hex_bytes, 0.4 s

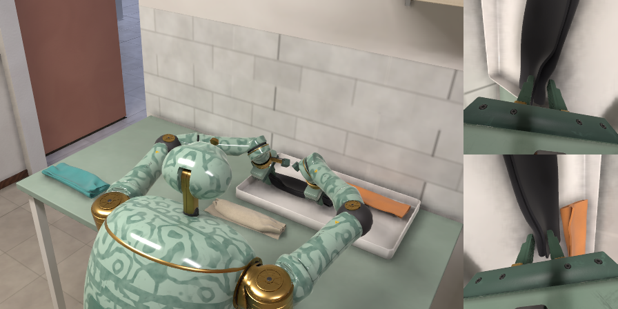R 333 936 1333, 30 85 43, 48 -53 70, 26. L 163 933 1449, 30 84 45, -49 54 -69, 28. Base. Camera 972, 1 50 87, 100 -2 0

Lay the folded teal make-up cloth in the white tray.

7FF71E757800800800C2C8058E1754800800800BEE800800800
